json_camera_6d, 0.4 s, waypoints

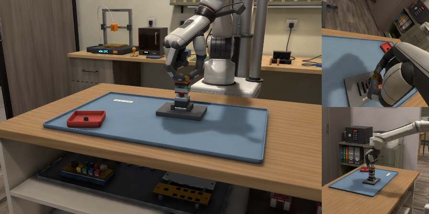R 74 -79 893, 3 95 32, -90 16 -41, 3, tips 24 48 155, 26 82 157, 9 63 92, -14 60 82, -31 59 74. Base. Camera 312, 1 -95 -30
{"arm": {"position": [0.074, -0.079, 0.893], "rotation": [0.442, 0.273, -0.855, -0.897, 0.163, -0.411], "gripper": 0.003, "thumb": [0.024, 0.048, 0.155], "index": [0.026, 0.082, 0.157], "middle": [0.009, 0.063, 0.092], "ring": [-0.014, 0.060, 0.082], "little": [-0.031, 0.059, 0.074]}, "base": [0.000, 0.000, 0.000]}

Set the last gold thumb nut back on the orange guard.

{"arm": {"position": [0.073, -0.079, 0.894], "rotation": [0.442, 0.273, -0.855, -0.897, 0.164, -0.411], "gripper": 0.013, "thumb": [0.024, 0.040, 0.155], "index": [0.024, 0.091, 0.157], "middle": [0.009, 0.063, 0.094], "ring": [-0.014, 0.059, 0.084], "little": [-0.031, 0.058, 0.076]}, "base": [0.000, 0.000, 0.000]}
